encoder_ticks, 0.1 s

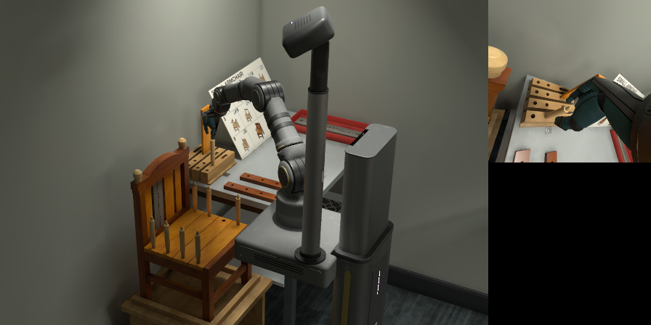R joints 34 43 2 74 -3 27 3, 568 -315 512, -1 1 -100, 84 -55 -1, 21, tips 13 16 104, 13 62 105, 5 37 62. Torso joints 570. Base. Camera -818 1865 1782, 44 -77 -47, -87 -50 0
2439,2533,2073,2889,2009,2359,2078,21,13,16,104,13,62,105,5,37,62,570,0,0,2048

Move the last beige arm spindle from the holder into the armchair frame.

2472,2621,2084,2759,2019,2393,2049,21,13,16,104,13,61,105,5,36,61,570,0,0,2048
